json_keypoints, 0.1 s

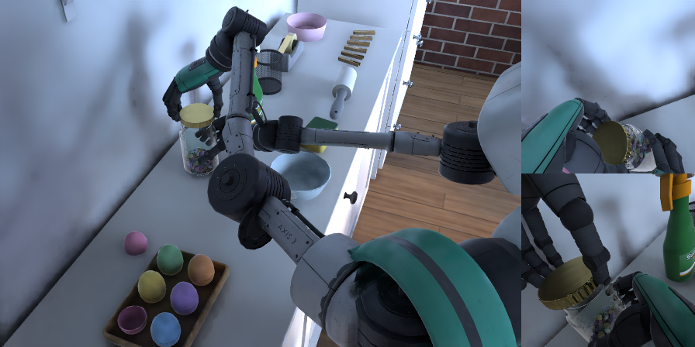R 716 243 854, 23 81 -55, 96 -27 0, 71, tips 15 5 126, 21 91 127, 4 91 125, -12 90 122, -28 91 108. L 716 246 952, -1 0 -100, -49 -87 0, 65, tips 15 -8 125, 21 -88 125, 3 -89 125, -12 -84 122, -28 -84 109. Camera -112 463 1529, 68 -30 -67, -40 -92 0
{"right": {"points": [688.5, 145.8, 919.7, 671.8, 255.1, 854.3, 759.8, 230.2, 854.3], "thumb": [15.2, 4.9, 126.4], "index": [21.3, 91.5, 126.6], "middle": [4.2, 91.2, 124.9], "ring": [-12.3, 89.5, 121.6], "little": [-27.5, 90.9, 108.3]}, "left": {"points": [716.7, 245.6, 1071.7, 694.9, 208.9, 951.7, 736.6, 283.0, 951.6], "thumb": [15.4, -8.4, 124.7], "index": [20.9, -87.5, 125.4], "middle": [3.4, -89.3, 125.2], "ring": [-12.4, -84.2, 121.7], "little": [-27.7, -84.4, 109.0]}}

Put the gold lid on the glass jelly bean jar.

{"right": {"points": [688.2, 146.0, 920.0, 678.6, 253.3, 854.6, 752.6, 232.4, 854.6], "thumb": [16.9, 40.0, 122.7], "index": [20.3, 73.8, 126.7], "middle": [3.9, 77.6, 123.3], "ring": [-12.4, 89.8, 121.6], "little": [-27.5, 91.5, 108.4]}, "left": {"points": [717.0, 246.1, 1069.7, 699.9, 215.5, 949.7, 734.0, 276.8, 949.7], "thumb": [14.9, -29.4, 122.7], "index": [20.3, -75.9, 125.3], "middle": [3.8, -81.8, 125.2], "ring": [-11.8, -81.1, 121.6]}}
